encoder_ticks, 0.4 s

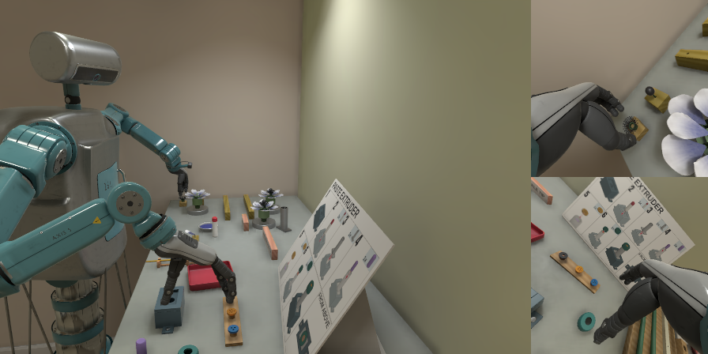R joints -15 56 30 130 55 -78 19, 381 -420 992, 0 0 -100, 100 0 0, 96, tips 15 -12 123, 21 106 124, 4 106 125. L joints 54 104 -81 124 -139 71 -61, 287 570 931, 1 -1 -100, -20 -98 0, 49, tips 15 -15 124, 21 -78 125, 4 -79 125. Torso joints 344. Base. Camera 408 -1007 1356, 17 96 -22, 99 -17 1
1872,2687,2390,3522,2679,1161,2260,96,15,-12,123,21,106,124,4,106,125,2662,3232,1124,3459,466,2860,1354,49,15,-15,124,21,-78,125,4,-79,125,344,0,0,2048

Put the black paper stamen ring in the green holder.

1872,2687,2390,3522,2678,1161,2260,96,15,-12,123,21,106,124,4,106,125,2659,3225,1122,3452,463,2864,1357,49,15,-15,124,21,-79,126,4,-79,125,344,0,0,2048
